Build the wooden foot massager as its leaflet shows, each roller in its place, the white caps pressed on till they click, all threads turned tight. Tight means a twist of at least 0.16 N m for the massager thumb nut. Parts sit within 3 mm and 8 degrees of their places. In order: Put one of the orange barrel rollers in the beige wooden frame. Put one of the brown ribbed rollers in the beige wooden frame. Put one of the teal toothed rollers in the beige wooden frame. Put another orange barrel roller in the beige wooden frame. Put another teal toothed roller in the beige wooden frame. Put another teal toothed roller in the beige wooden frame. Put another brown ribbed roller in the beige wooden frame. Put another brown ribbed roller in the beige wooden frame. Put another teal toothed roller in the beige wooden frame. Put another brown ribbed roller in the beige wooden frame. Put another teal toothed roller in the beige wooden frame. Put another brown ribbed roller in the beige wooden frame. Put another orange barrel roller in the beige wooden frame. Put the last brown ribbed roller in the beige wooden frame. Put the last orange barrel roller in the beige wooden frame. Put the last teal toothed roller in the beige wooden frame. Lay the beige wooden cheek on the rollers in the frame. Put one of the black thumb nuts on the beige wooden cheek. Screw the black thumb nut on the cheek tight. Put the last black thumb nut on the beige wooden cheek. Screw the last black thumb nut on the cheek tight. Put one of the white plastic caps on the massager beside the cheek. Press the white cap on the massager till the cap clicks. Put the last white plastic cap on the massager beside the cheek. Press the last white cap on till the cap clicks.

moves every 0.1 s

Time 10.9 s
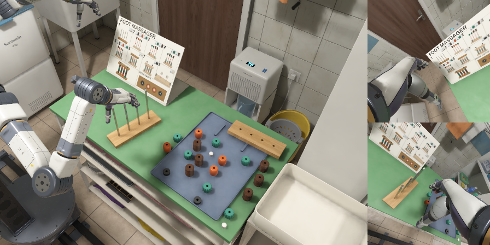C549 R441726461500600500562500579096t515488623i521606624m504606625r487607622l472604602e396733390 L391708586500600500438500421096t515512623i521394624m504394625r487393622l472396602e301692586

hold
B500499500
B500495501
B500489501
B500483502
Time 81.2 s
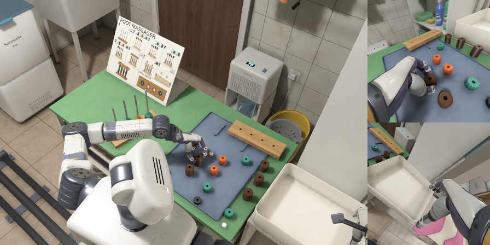C549 R623726348500600500546500589096t515488623i521606624m504606625r487607622l472604602e591733270 L517782448529587459418500442029t515476624i524433625m506432625r490460564l479461558e400745445

L499479501m500505498r500500497l501499497
L494467504r500500497
L485461508500499501500r500500497l500500498
L473461516r500500497l500500498
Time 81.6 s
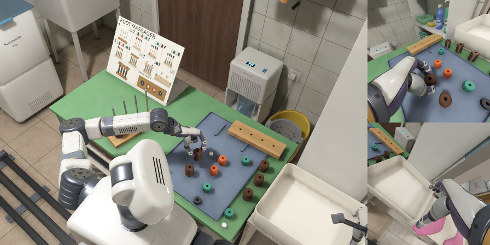C549 R623726348500600500546500589096t515488623i521606624m504606625r487607622l472604602e591733270 L514771450529587460419500442029t515476624i524433625m506431625r490460561l479460555e398741446

L463465521500499500500
L458468525500499500500t501488497i499507498m500506498r500499497l500499498
L457469525500499500500l500499498
L457468526500498500500t501487497m500507498
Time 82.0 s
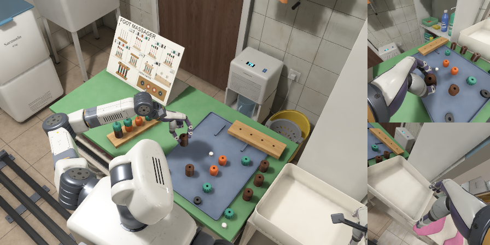C549 R623726348500600500546500589096t515488623i521606624m504606625r487607622l472604602e591733270 L499758459530587460420500440029t515476624i524433625m507431625r490459558l479460552e386732443

L457469525t501486497r500499499l500499499
L457469525499499500500i498507498l500499499e473478488
L457469525499499500500r499499499e476480488
L457469525r499499499
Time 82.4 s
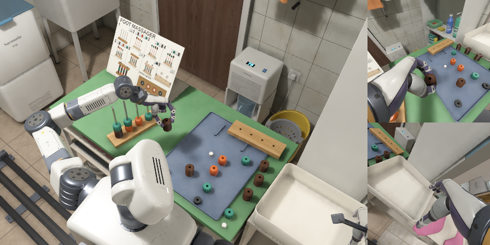C549 R623726348500600500546500589096t515488623i521606624m504606625r487607622l472604602e591733270 L482745468531587461421500439029t515476624i524434625m507432625r490458557l478458551e375724438

L457469525500499501500
L458470528500498501500
L459471531t501490498i500505499m499505499r500499499
L462474535500498500500
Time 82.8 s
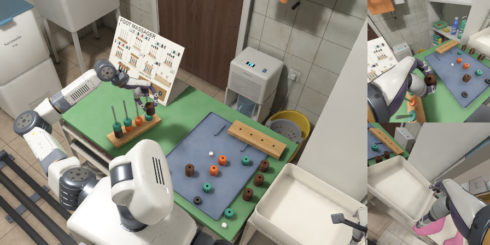C549 R623726348500600500546500589096t515488623i521606624m504606625r487607622l472604602e591733270 L465734479531587461422500437029t515476624i524434625m506432625r490457556l478458551e370720435

L464477538
L468481540500499500500t500489498
L472486538500499500500t500488498i499506499m500506498
L480496530t501487497
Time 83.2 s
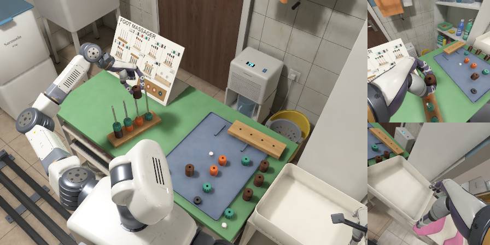C549 R623726348500600500546500589096t515488623i521606624m504606625r487607622l472604602e591733270 L452726494533586462423500436029t515476624i524433625m506432625r490457556l478458551e373719438

L488506518t501485497i499507498m500507497
L495508508
hold
Lm500507498
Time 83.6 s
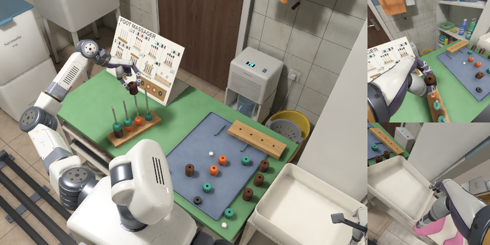C549 R623726348500600500546500589096t515488623i521606624m504606625r487607622l472604602e591733270 L449727498533587462424500435028t515476624i524434625m506432625r490457556l478458551e374719439

L500500500
hold
L500501500500500501500
L501503500501500502500
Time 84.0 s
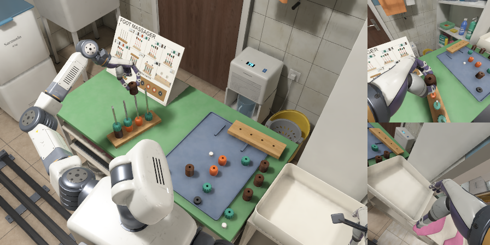C549 R623726348500600500546500589096t515488623i521606624m504606625r487607622l472604602e591733270 L449727498532587462424500435028t515476624i524434625m506432625r490457556l478458551e374719439

L503504500502500503500
L503505500502500504500
L502506500
L501507500501500502500
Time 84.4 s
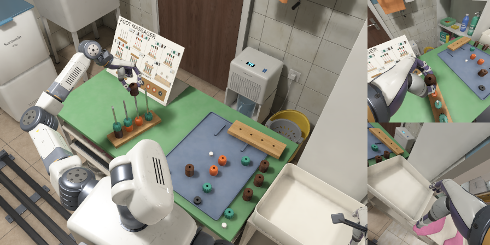C549 R623726348500600500546500589096t515488623i521606624m504606625r487607622l472604602e591733270 L449729498528589464424498435028t515476624i524434625m506432625r490457556l478458551e375719439

L500510500e496499497
L500512500
L500519500
L500530500
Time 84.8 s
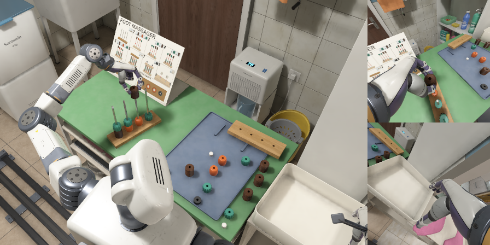C549 R623726348500600500546500589096t515488623i521606624m504606625r487607622l472604602e591733270 L450734498527589464424498435028t515476624i524434625m506432625r490457556l478458551e374719438

L500541500
L500550500
L500553500
L499553500
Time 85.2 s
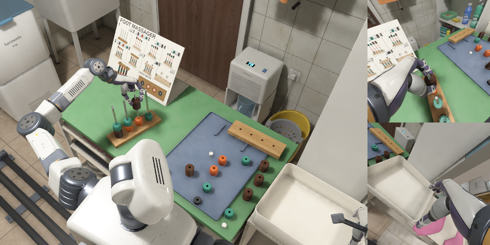C549 R623726348500600500546500589096t515488623i521606624m504606625r487607622l472604602e591733270 L450752498528589464424498436028t515476624i524434625m506432625r490457556l478458551e371724435

L499546500
L500535500
L501521500
hold
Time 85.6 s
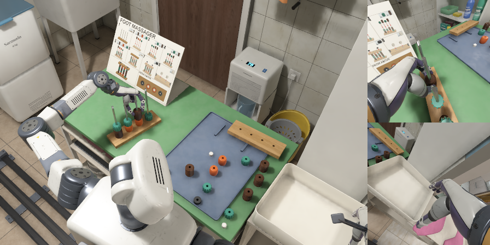C549 R623726348500600500546500589096t515488623i521606624m504606625r487607622l472604602e591733270 L449767499528589464424498435028t515476624i524434625m506432625r490457556l478458551e371729434

hold
hold
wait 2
L500501500t501493499i499504499m500504499
Lt501500500i500501500m500501500
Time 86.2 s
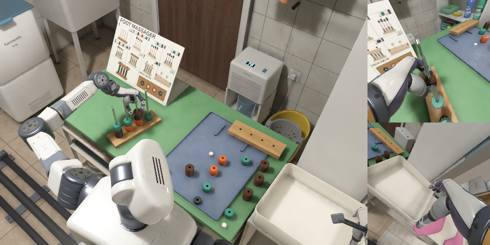C549 R623726348500600500546500589096t515488623i521606624m504606625r487607622l472604602e591733270 L450768499528589464424498435029t515477624i524434625m506432625r490457556l478458551e371729434

L500500500t500502500i500498500m500498500
L499497501t500504500i500495500m500495500
L495491505t500509500i500488500m500489500r500501502l500501501
L491483511m500491500r500503503l501503503e502491504
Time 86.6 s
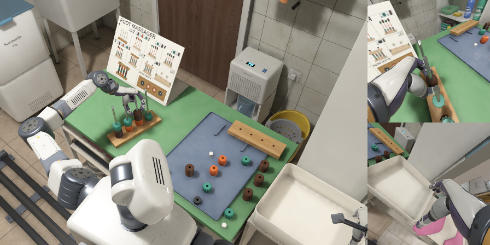C549 R623726348500600500546500589096t515488623i521606624m504606625r487607622l472604602e591733270 L448766500528589464424498435043t515483625i524425626m506424626r490458557l478459551e371728434

L487472516t500505500r500502506l501502505e505490507
L486461518t500501500m500499500r500501504
L490451513500501500500r500500503l500500502
L496444506500502500500t500499500r500499504l500499503
